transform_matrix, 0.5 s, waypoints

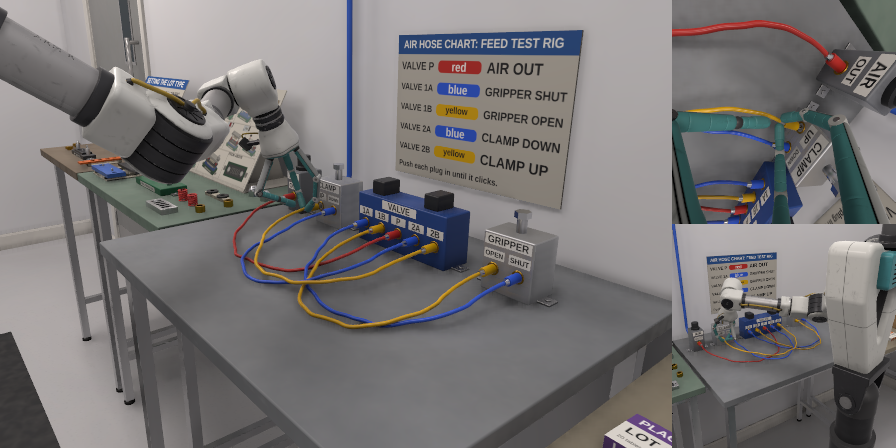R 757 -181 894, 38 -11 -92, 88 -25 40, 17, tips 0 -27 168, 8 -4 194, -8 -4 194. Base. Camera -113 -937 1227, 75 58 -31, 61 -79 -1
matrix: 0.269 0.884 0.382 0.757 0.963 -0.247 -0.105 -0.181 0.001 0.396 -0.918 0.894; gripper: 0.017; thumb: 0.000 -0.027 0.168; index: 0.008 -0.004 0.194; middle: -0.008 -0.004 0.194
base: 0.000 0.000 0.000

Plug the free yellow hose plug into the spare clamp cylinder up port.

matrix: 0.275 0.881 0.385 0.802 0.961 -0.253 -0.108 -0.195 0.002 0.399 -0.917 0.900; gripper: 0.022; thumb: 0.000 -0.027 0.167; index: -0.013 -0.004 0.186; middle: 0.013 -0.004 0.186
